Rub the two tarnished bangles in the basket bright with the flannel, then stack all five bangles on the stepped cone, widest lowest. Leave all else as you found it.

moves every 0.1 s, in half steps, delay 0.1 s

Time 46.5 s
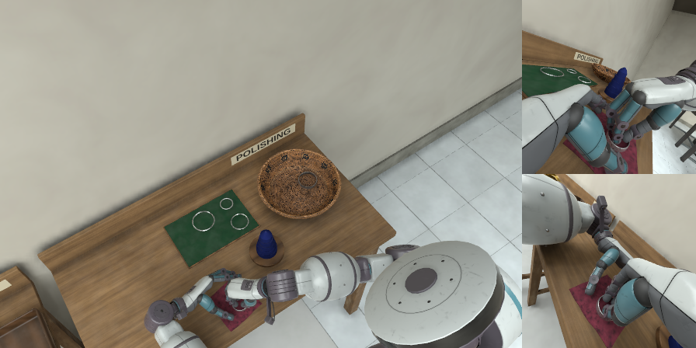C555 R468899400490599504407489535006t520546652i530571655m506572655e604881425 L461901404584553492485510402115t524505653i530370654m506369654e473888293

R494508455 Lm496502501
R490508421
R498508506t503471504e504496507
R505508568m497520505
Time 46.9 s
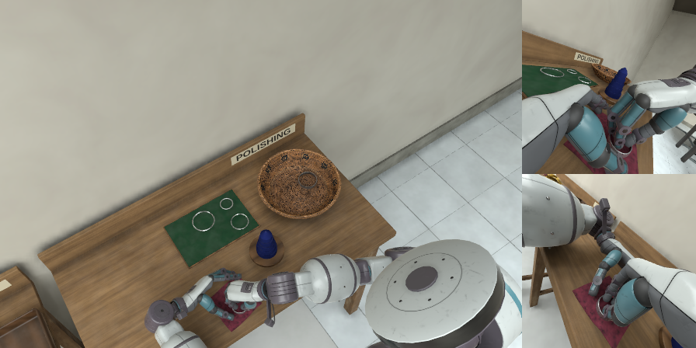C555 R467899395490599504407489535006t520546652i530572654m506572655e602883423 L461901404584553493485511402114t524504653i530370654m506369655e473888293

R499508496
R494508436
R500508506 Lt494499500m496500500
R506508564
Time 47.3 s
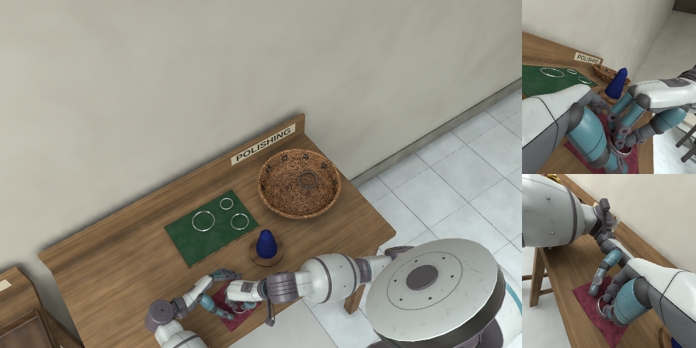C555 R467899395489599503407489536006t520546652i530572654m506572654e601883421 L461901405584553493485511402115t524506653i530370654m506371655e473888293

R499508496e494500498
R494508438
R500508508
R504508563m497519506
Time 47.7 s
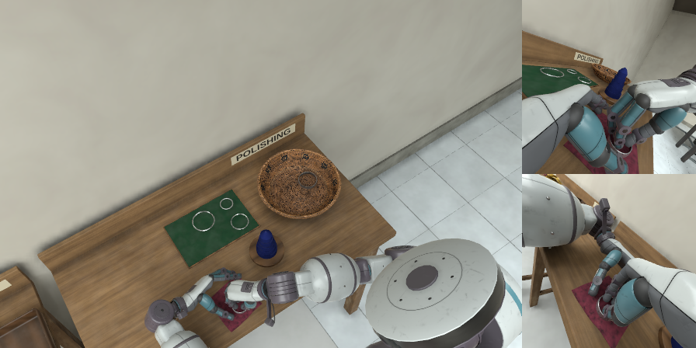C555 R467899395490599503407489535006t520546652i530571654m506572654e602883423 L461901404584553492485510402115t524505653i530370654m506370655e473888293

R498508493t504471504
R494508438t504472504
R500508508i501513503e506496510
R506508564
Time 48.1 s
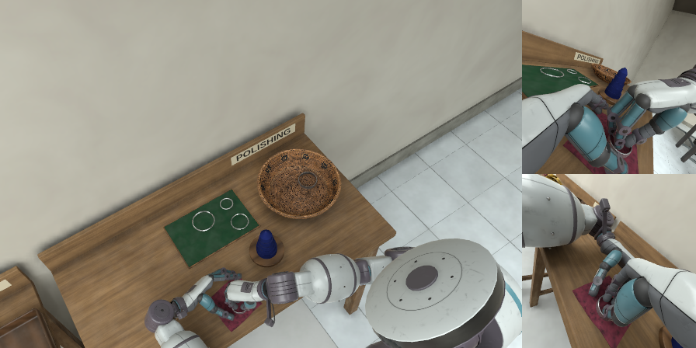C555 R467899395490599503407489535006t520546652i530572654m506572654e601884421 L461901405584553493485510402115t524506653i530370654m506371654e473888293

R500508494
R494508438t504473504 Lm497502501
R497508510
R503508565t504473505
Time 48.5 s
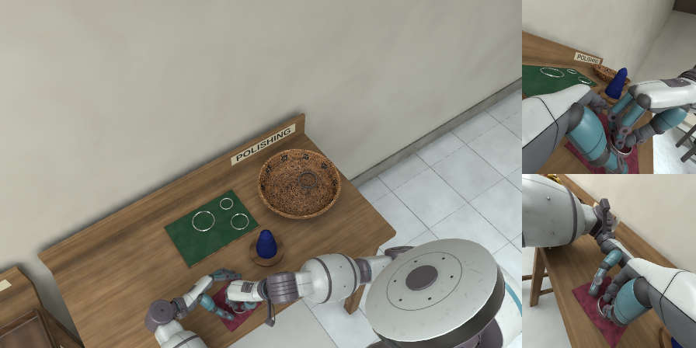C555 R467899395489599503407489536006t520546652i530572654m506572654e601884422 L461901405584553493485510402115t524506653i530370654m506371654e473888293

R500508494i502512504m498519506e497500497 Lm497502500
R494508436t504474504e477514471
R500508508e504496507
R506508564t504473504
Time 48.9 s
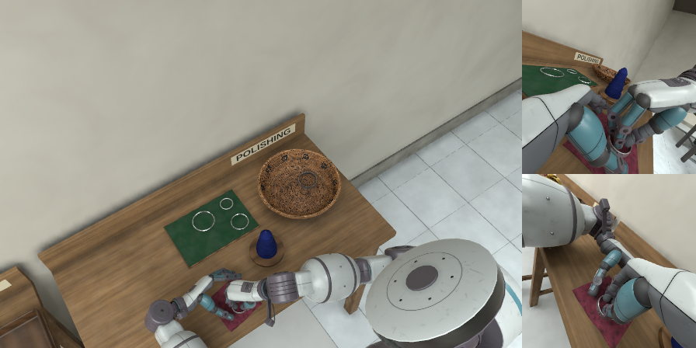C555 R467899395489599503407489536005t520547653i530572656m506572655e601883422 L461901404584553493485510402116t524506653i530370654m506371655e474888293

R500508494t504472504
R494508438i502511502
R500508508
R504508563i502511501m498518505
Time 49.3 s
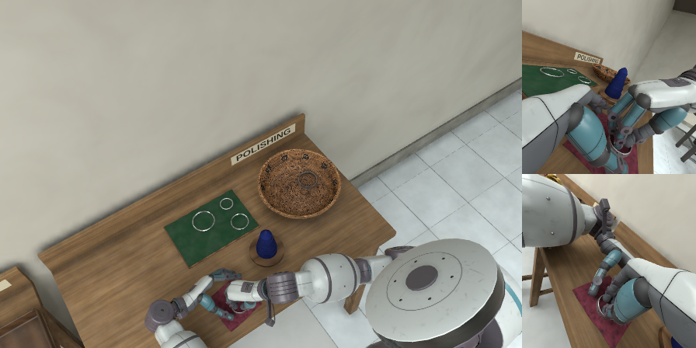C555 R467899395489599503407489536005t521547653i530572656m506572655e601883422 L461901404584553493485510402116t524506653i530370654m506371654e473888293

R498508493t503471503e495500497
R494508438e476516473 Lm496503500
R499508510i501510502m497517505e504496507
R506506564t503471504
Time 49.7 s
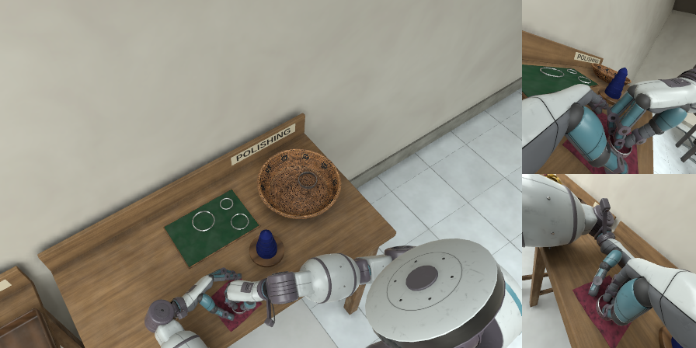C555 R467899395490599504407489535006t521546652i530572654m506572655e602883423 L461901404584553492485510402115t524505653i530370654m506370654e473888293

R500508494
R492508436 Lm497503501
R498506508
R506506564e524480535 Lm497500501
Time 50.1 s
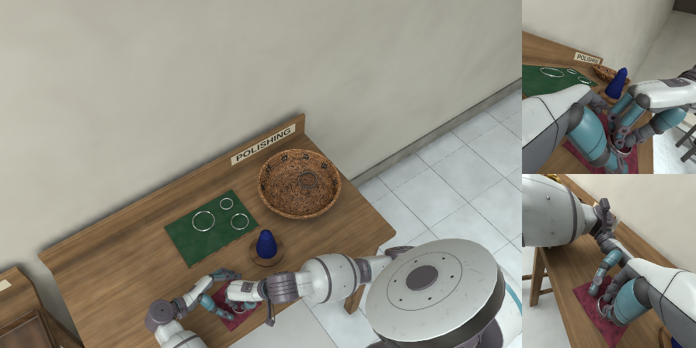C555 R467899395490599503407489535006t520546652i530572654m506571654e601883421 L461901405584553493485510402115t524506653i530370654m506371654e473888293

R500508494i501511503e496500499 Lm497502501
R493508426
R495506464
R500506529
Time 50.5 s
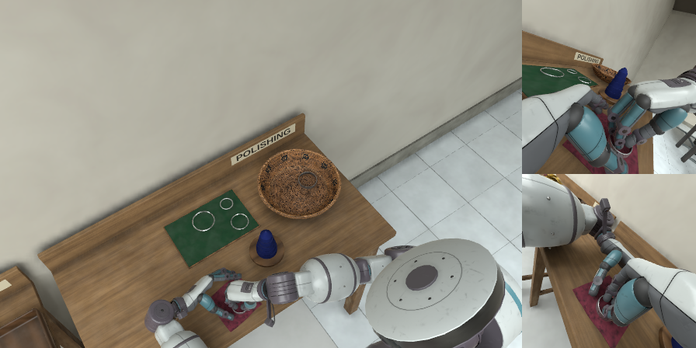C555 R467899395490599503407489536006t520545652i530572654m506571654e601883422 L461901405584553493485510402116t524506653i530370654m506371655e473888293

R502508540
hold
hold
Ri502511504m498519506
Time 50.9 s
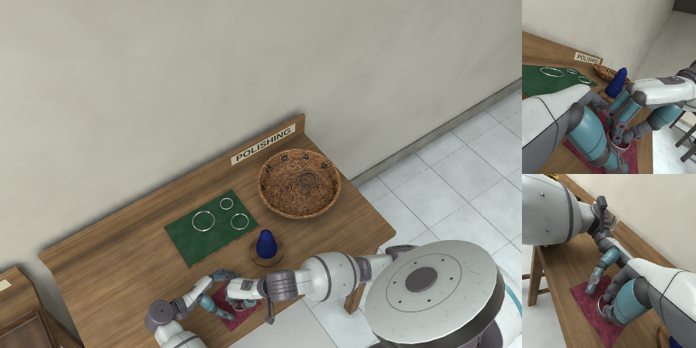C555 R468899399490599503407489535006t520545652i530572654m506571654e602882423 L461901404584553493485510402115t524506653i530370654m506370655e473888293

hold
Rt504473504 Lm496501500
hold
R500508500
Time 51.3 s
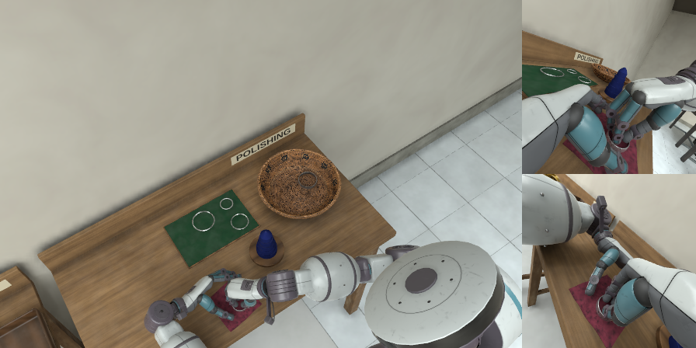C555 R467899399490599504407489536006t520545652i530571655m506571655e602882423 L461901404584553493485510402115t524505653i530370654m506370655e473888293

Ri502512502
Rt504474504m498519505
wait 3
Rt504475504
hold
hold
Rm497519505
Rt504476504
hold
Rm497519506
hold
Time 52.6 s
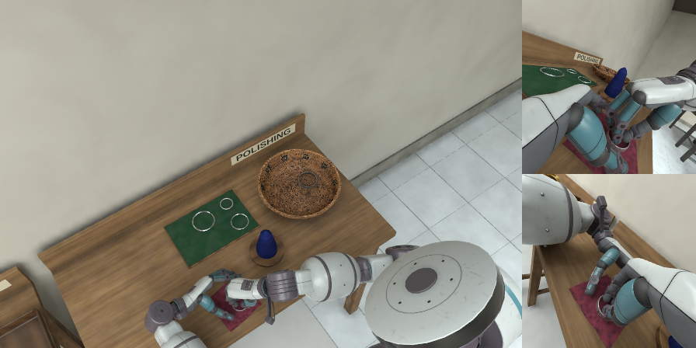C555 R468899399490599504407489536006t521546652i530572655m506572654e602882423 L461901404584553492485510402115t524505653i530370654m506370654e473888293

Ri501511502
Rt504476505
hold
hold
hold
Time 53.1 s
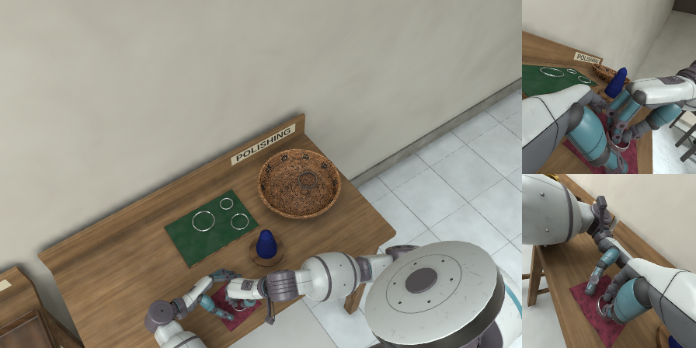C555 R468899399490599504407489536006t520547654i530573655m506572655e602882423 L461901404584553492485510402115t524505653i530370654m506370654e473888293

hold
Rt504475503i502509502m497518505
Lm495501500
hold
Rt504474503m497517505
Ri501508502
R507508506i501508503
R523508514m498517505
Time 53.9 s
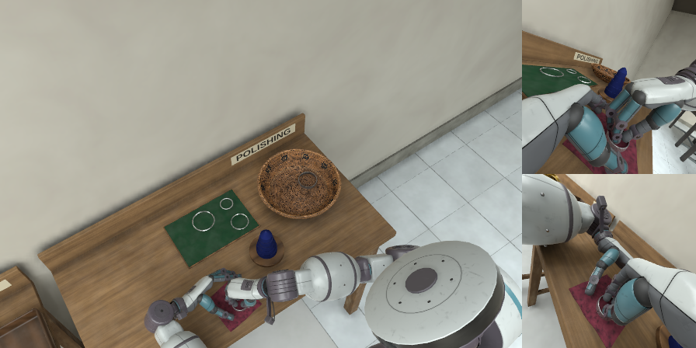C555 R468899399490599504407489536006t520546652i530572654m506572655e602882423 L461901404584553492484511402115t524505653i530370654m506370654e473888293

R539508525t503474504
R551510532t503473504e558488522 Lm496501501
R559510536e566484524
R560510539i501508502e568482523
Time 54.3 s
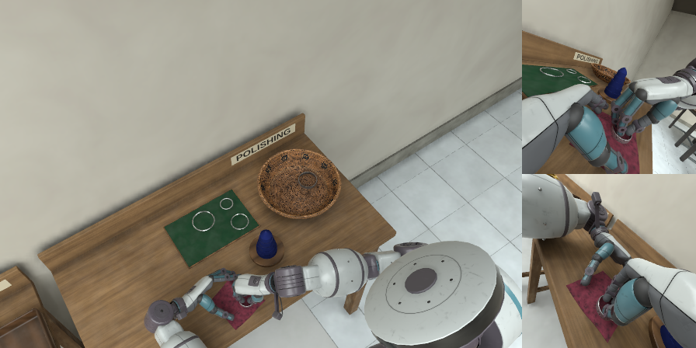C555 R476899404489599504407489536005t521546652i530572655m506572655e614880428 L461901404584553492484511402115t524505653i530370654m506370654e473888293

R558510538e569482521
R559510536e570480519
R555510534t503472504
R544510528
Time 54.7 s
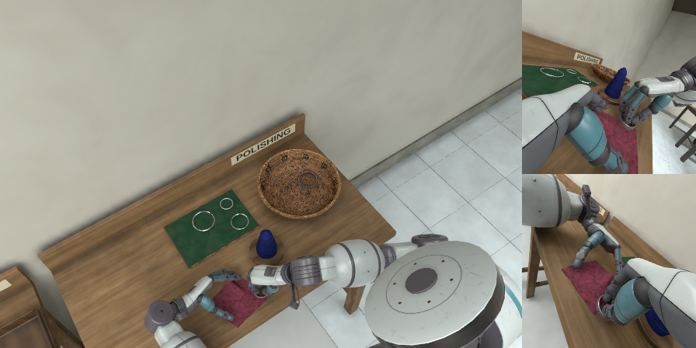C555 R487899410489599503407489536005t521546652i530572655m506572655e625877431 L461901404584553492485511402115t524505653i530370654m506370655e473888293

R530510520m498516505
Rt503472504
Lm497501500
Ri502508501
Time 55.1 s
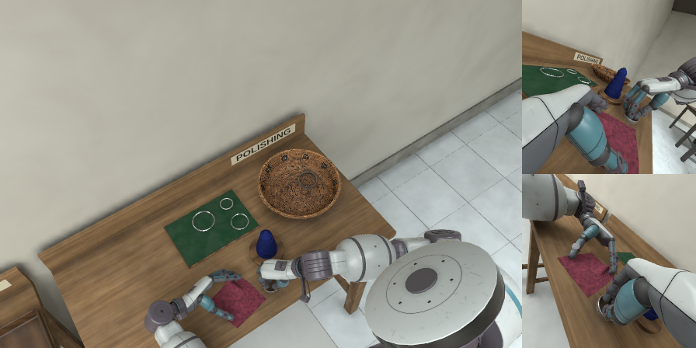C555 R494899414489599503407489536005t521546652i530572655m506572655e633874432 L461901404584553492485511402115t524505653i530370654m506370655e473888293

hold
Rt503472504
Ri501508502
R501506502t501492503i500501501m499502502 L498504501
R501504502t501500502i500498501m500497501 L490488499
R499502502t501502501i500497501m500495500 L488474499498494499500
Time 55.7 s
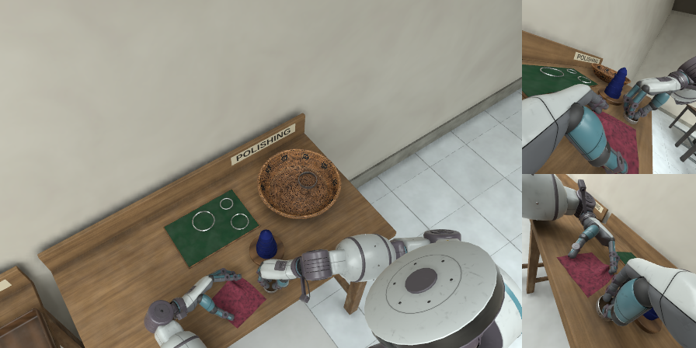C555 R494899415490599503407489536005t521546653i530572654m506571655e633874433 L461901404584553492484510402115t524505653i530370654m506370655e473888293

R500500500t500506500i500495500m500494500 L497468495500486500500t498505499m500501500
R501490498t500504499m500498499 L508476492502482501500t502508499m502500500
R502468499t501515495i500491497m500496498 L512486493502486501500t503508499m503499500
R508454510501500502500 L507496496500490500500
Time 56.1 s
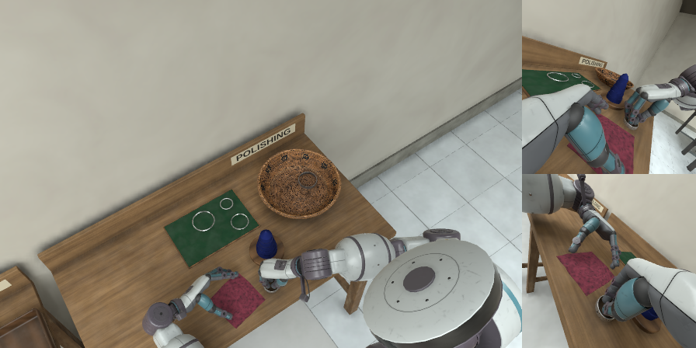C555 R494899415490599504407490536000t521549654i530567655m506566655e632874433 L460895404585553499493510401118t519509652i530370654m504371655e475889289

R520456534500500506500t501503498i500500499m500502500
R538464558500502508500t500491501i500508500m500510501e561460529 L502504501501500498500
R550470576501502511500t500486501i500510500m500511500e586448527
R556476584503502513500m500510500e598442520 L502500501
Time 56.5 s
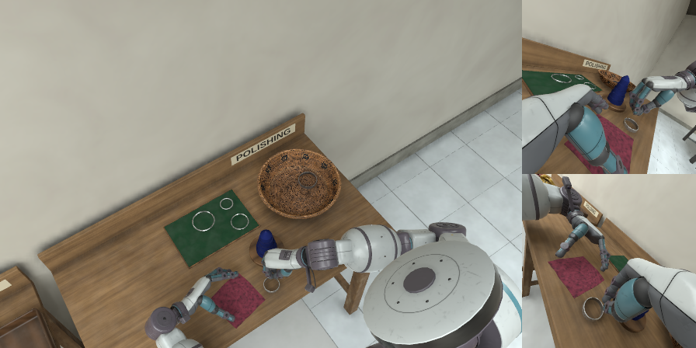C555 R498889421487599504408486536000t521551652i530568654m506567654e638869437 L461895403585553503497511401119t521513652i530370654m506370655e477890287

R558476584502502515500m500505500e602438515
R558478584502504515500i499502500m500502501e600436513
R556478585503504513500e595430509
R555478587503502513500
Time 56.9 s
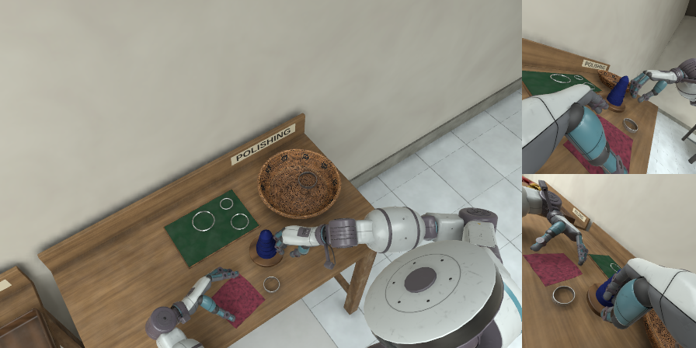C555 R509883440476597507411476538017t521539653i530576654m506577654e659856441 L462894403585553503497511401119t521514652i530370654m506370655e477890287

R553478589503502513500
R550484590501504511500
R543484594499504510500
R536488597
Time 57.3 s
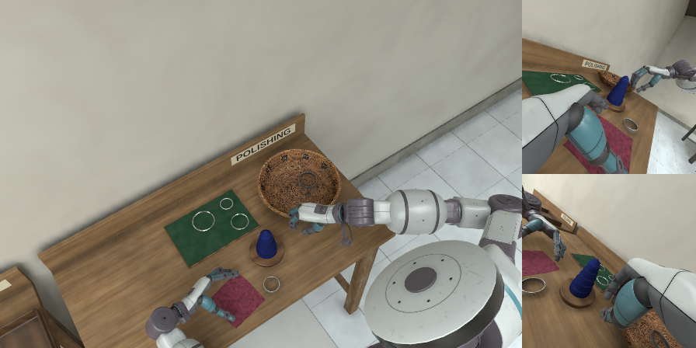C555 R520879459468594509414467539017t521539653i529577654m506577655e676840442 L462894403585553503497511401119t521514652i530370654m506370655e477889287

R529494601497502503500
R522496603498504501500
R516500604496504499500
R511500605494504498500
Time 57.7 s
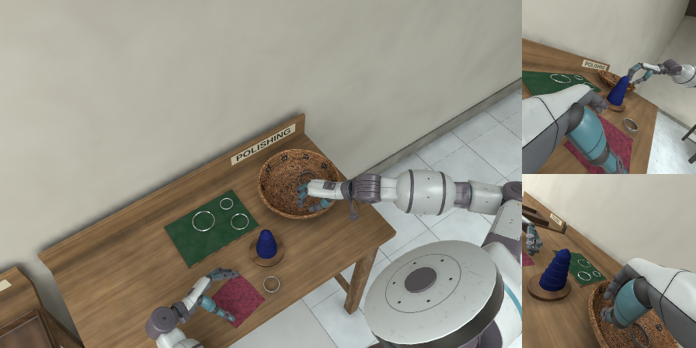C555 R527877483465593508416465542018t521539653i529577654m506577655e680827447 L462894403585553503497511401119t521514652i530370654m506370655e477889287

R507502605495502497500
R507504605495502497500
R507504605495504497500
R507504603495504495500
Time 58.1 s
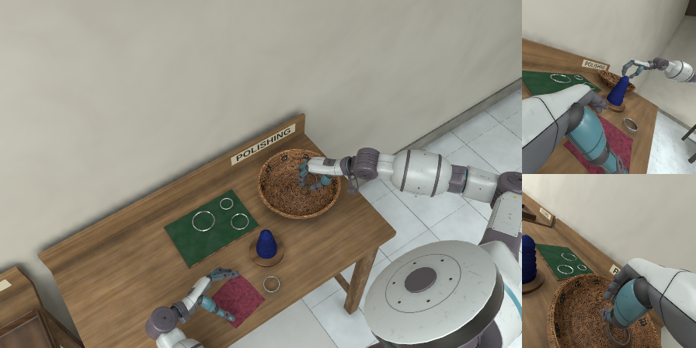C555 R529877503467594504416469544018t521539653i529577654m506577655e676825451 L462894403585553503497511401119t521514652i530370654m506370655e477889287

R506504601497504495500
R504504586497502497500
R504504563497502497500
R502500540
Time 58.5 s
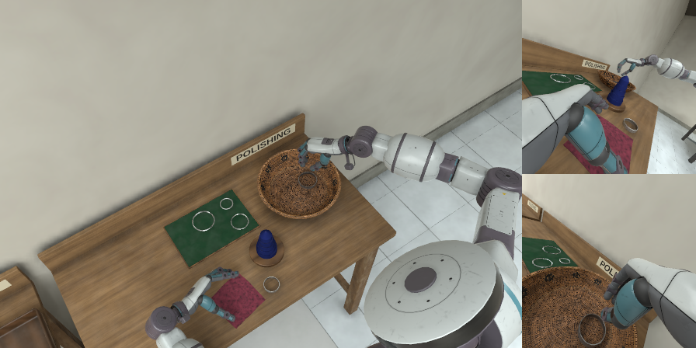C555 R530878525470595500416473547018t521539653i529577654m506577655e666827456 L461895403585553503496511401119t521514652i530370654m506370655e477889287

R502500517
hold
hold
hold
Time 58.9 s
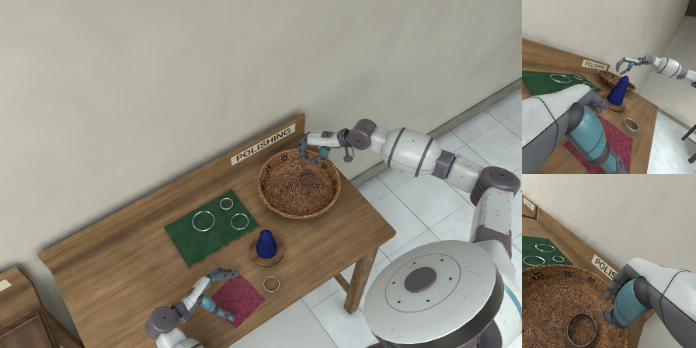C555 R530878529471596500416474547018t521539653i529577654m506577655e665827457 L462894403585553503497511401119t521514652i530370654m506370655e477889287

R500502500
hold
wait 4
R502500501
hold
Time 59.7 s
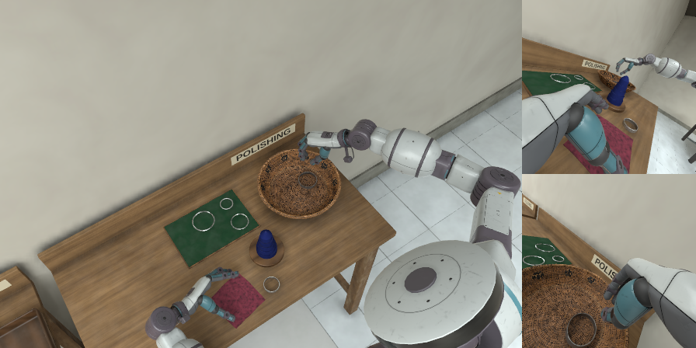C555 R530878528471596501416474547018t521539653i529577654m506577655e665827457 L462894403585553503497511401119t521514652i530370654m506370655e477889287

hold
R501500498
hold
R498500499
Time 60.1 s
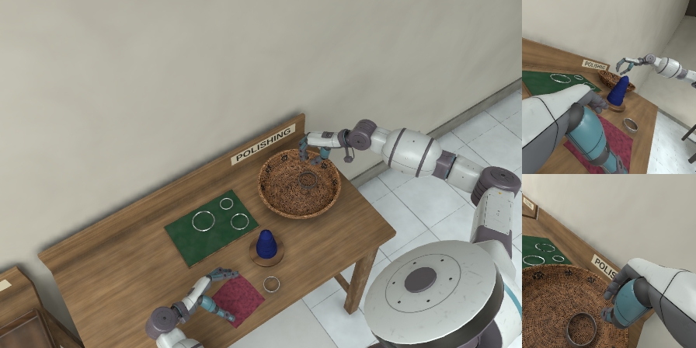C555 R531878528471596501416474547018t521539653i529577654m506577655e665827457 L462894403585553503497511401119t521514652i530370654m506370655e477889287

R490514497500502494500
R482532491500502485500
R471552484500502475500e456512517
R463562482502502469500e443516520
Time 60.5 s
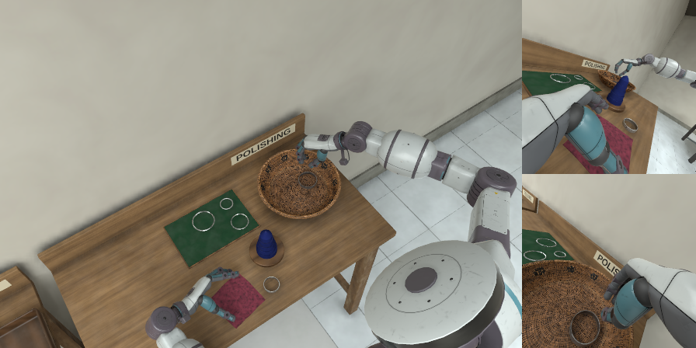C555 R528882527477597501415480548018t521539653i529577654m506577655e663828457 L462894403585553503497511401119t521514652i530370654m506370655e477889287

R465560484501502473500
R474550489501502480500
R488542492501502488500
R493534496500500494500
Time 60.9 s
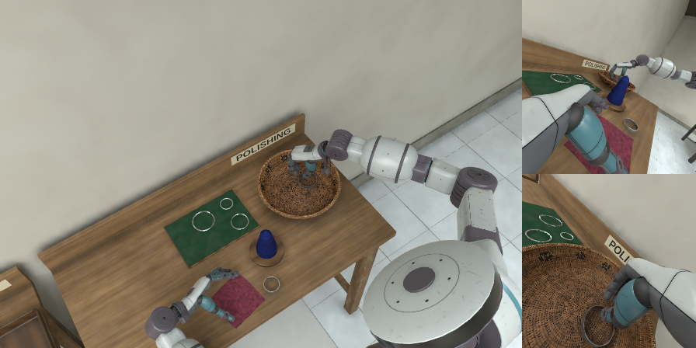C555 R522896524496600502413495549018t521539653i529577654m506577655e650833461 L461895403585553503496511401119t521514652i530370654m506370655e477889287

R499532498
R498528499
R500520500
hold
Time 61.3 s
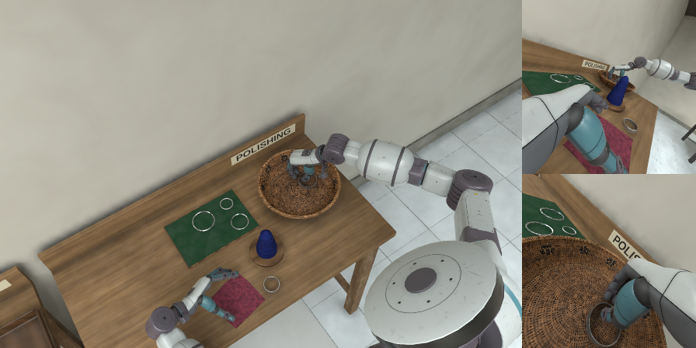C555 R522899524497600501413496549018t521539653i529577654m506577655e649834460 L462894403585553503496511401119t521514652i530370654m506370655e477889287

hold
hold
R502512501502500501500m500499500 L501510504500502500500
R502504501t500504500i500497500m500495500 L503518505500504500500
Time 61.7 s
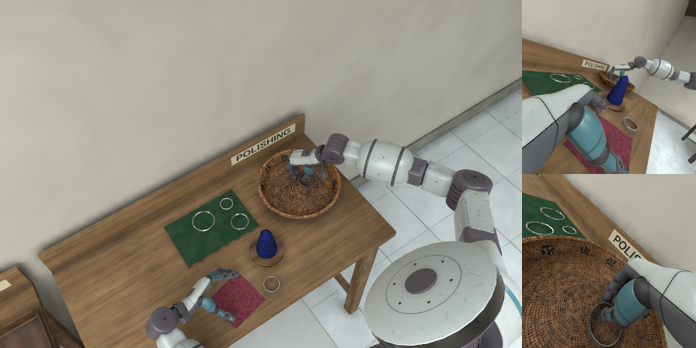C555 R522899524497600501413497549017t521540653i529577654m506577655e648834460 L462895403585553502496511401119t521514652i530370654m506370655e477890287

Ri500496500 L505520505500504500500
R499504502t500504500m500495500 L505520503
Rt500505500i500496500m500494500 L504522501
Rt500505500i500496500m500495500 L504520501
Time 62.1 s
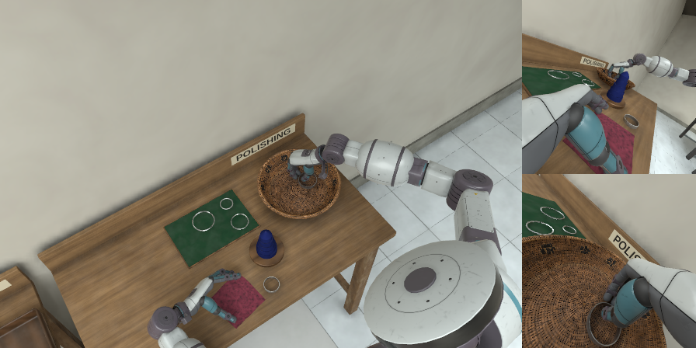C555 R522899524497600502413497549011t521542653i529573654m506571655e649834460 L463899404585553501494511401119t521514652i530370654m506370655e477890288

Rt500505500i500496500m500494500 L502512501
Rt500506500i500495500
Rt500506499i500495500 Lt497500500
R499502502t500507499i500495500 L502504501500500500500
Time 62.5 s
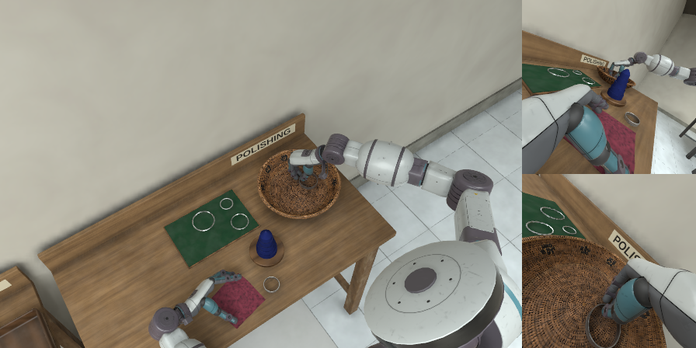C555 R522899524497600502413497549000t521546654i529567655m506566655e649834460 L463901404585553501494510401119t524514652i530370654m506369655e478890288

R499494502t502513495i500493497m500495497 Lt496500500
R499478502t503525490i500486493m501490495
R500456500t505535483i499479489m501486493 Lt495500499
R499438498i499479489 Lt494500499
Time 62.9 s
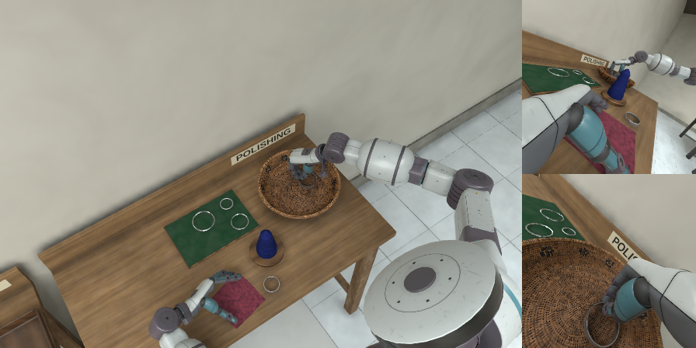C555 R522896524497600502413496549000t521549653i530566654m506564654e649834461 L463901404585553501494510401119t524514652i530370654m507370655e478890287

R494428484m501487493e512470509 Lm498500500
R486428467501498502500 L500504500
R477442440502498507500i497479490 Lt494499500
R469458417504496509500 Lt493499499
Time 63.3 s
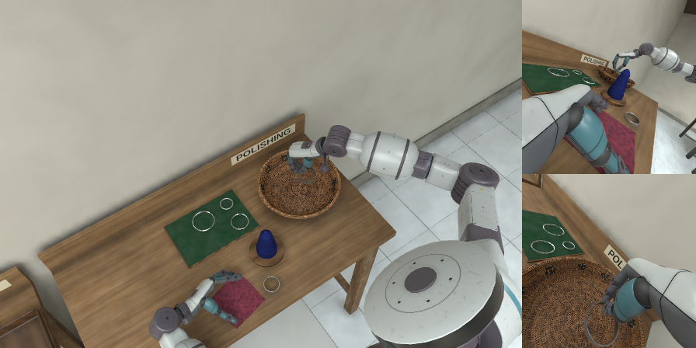C555 R520880517494600504413493549000t522550652i531566654m505563654e653828462 L463901404585553500494510401119t523514651i530370654m506369655e478890288

R463466405504496509500 Lm498501499
R461466405504496509500 Lt493498499
R460472402503496511500 Lt493496500
R460472402503496511500 Lt495494501
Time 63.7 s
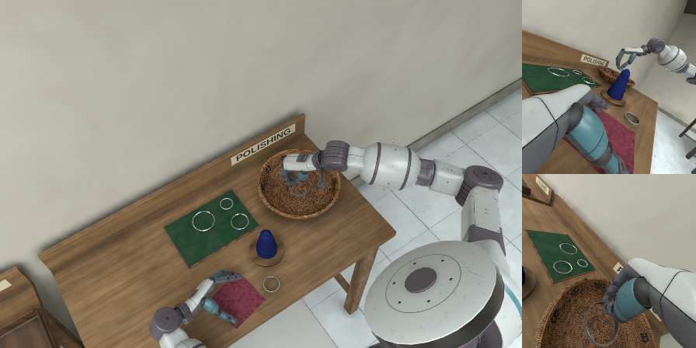C555 R512873499488599507412486546000t522550652i530566654m505563654e654830460 L463901404585553500494510401119t523515651i530370654m506369654e478890287

R462472403504496509500e493514496 Lt495493501m499501501
R461468405504496509500 Lt491493501
R461470405503494511500 Lt492495500
R462472403503494511500
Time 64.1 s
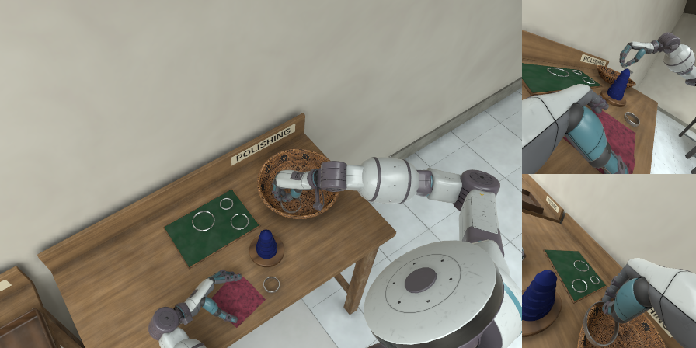C555 R504867478480597509413478543000t522550652i530566654m505563654e653834459 L463901404585553500494510401119t523511652i530370654m506370654e478890288

R461470405504496509500 Lt492496500
R461470405504496509500 Lt492496500
R461472405504496509500e458534493
R462476403504496509500t503532485i499477489e453536491 Lt492496500
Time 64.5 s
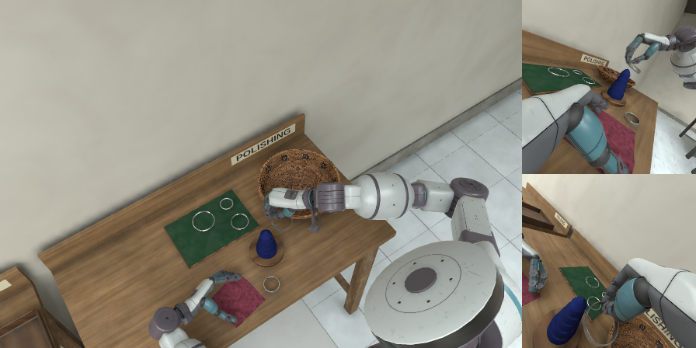C555 R495859455471595512413469539000t522550652i530566654m505563654e644843457 L463901404585553500494510401119t522511651i530370654m506369654e478890287

R460484402504496509500e445542489 Lm499502501
R460498402502496507500 Lt492496500
R460514404501496502500
R461530407500496500500
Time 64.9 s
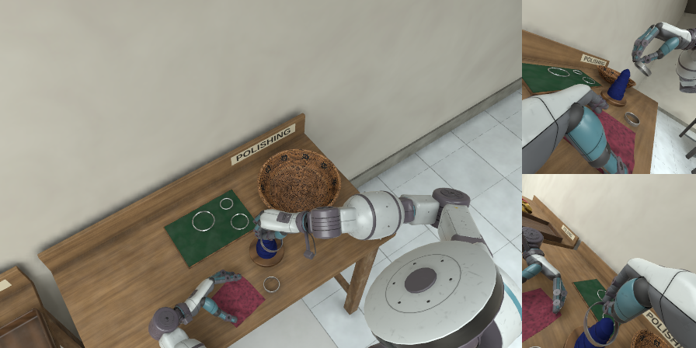C555 R487857436466593513414463536000t521550652i529566654m505563654e635850455 L463901404585553500494510401119t522511651i530370654m506370655e478890287

R463550415499496496500 Lt491496500
R465564422500496494500e447548465 Lt492496500
R467574429498496493500e454544465
R469580432496496491500e460544462 Lm499501500
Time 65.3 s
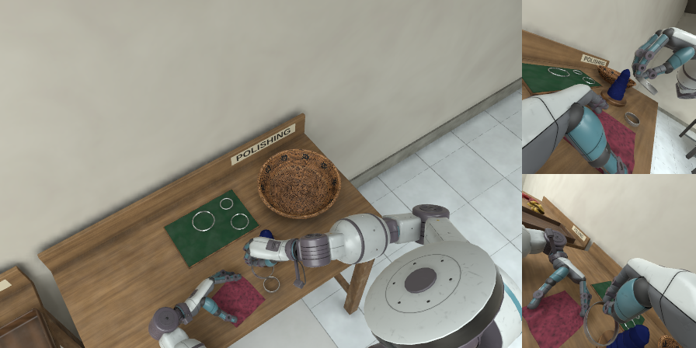C555 R480869418468594513412466534000t521550652i529566654m505563654e622862448 L463901404585553500494510401119t522511651i530370654m506370655e478890287

R472580436496498491500e461542460 Lt493497500
R472570441496498493500
R480558453498498493500
R486538469499498496500
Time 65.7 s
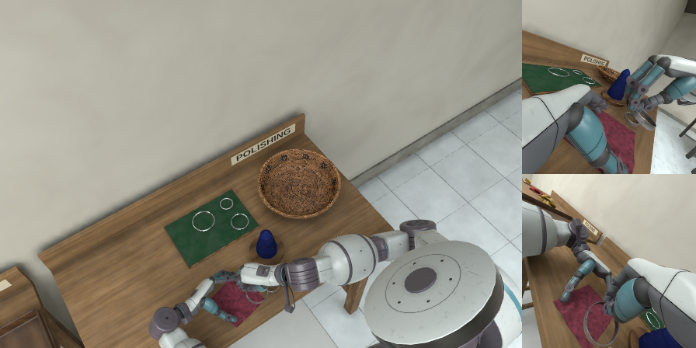C555 R474885405474596509410473533000t521550652i529566654m505563654e614871439 L463901404585553500494510401119t522511651i530370654m506370655e478890288

R492520483 Lt494497500m499501500
R497508495
hold
hold
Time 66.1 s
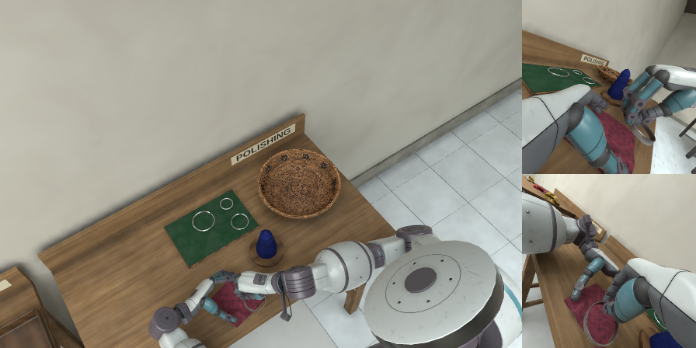C555 R473889401476597509409474532000t521550652i529566654m505563654e611874436 L463901404585553500494510401119t522511651i530370654m506370655e478890288

hold
Lt495497500
Rt502532485 Lm499501500
hold
hold
L502506501502500501500
hold
Lt495497500
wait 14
R493508504496500493500 L502508501
